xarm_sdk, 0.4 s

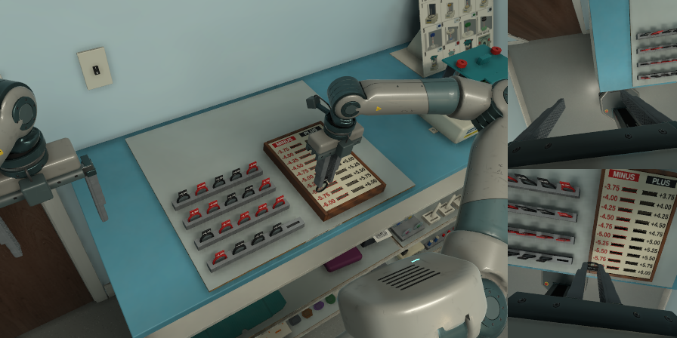R 491 -275 130, 0 1 -100, -1 -100 -1, 23. L 502 318 327, 0 0 -100, 0 -100 0, 128. Base. Camera 21 271 917, 55 -38 -74, -52 -85 5
right.set_servo_cartesian([491.3, -275.3, 129.9, -179.4, 0.2, -0.4])
right.set_gripper_position(151)
left.set_servo_cartesian([501.5, 317.9, 327.2, -180.0, 0.1, 0.1])
left.set_gripper_position(850)
base.move(0.0, 0.0, 0.0)

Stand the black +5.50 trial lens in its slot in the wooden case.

right.set_servo_cartesian([514.0, -371.8, 139.0, -179.9, 0.1, -0.5])
right.set_gripper_position(0)
left.set_servo_cartesian([501.4, 317.8, 327.3, -179.9, 0.1, 0.1])
base.move(-0.1, 0.1, 0.0)
